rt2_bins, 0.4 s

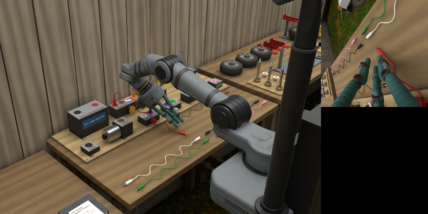R 552 -121 48, -56 -41 -72, -22 91 -34, 21. Base. Camera -398 932 937, 61 -61 -50, -70 -71 1

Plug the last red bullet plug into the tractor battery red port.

0 117 136 111 128 128 120 213 128 128 128
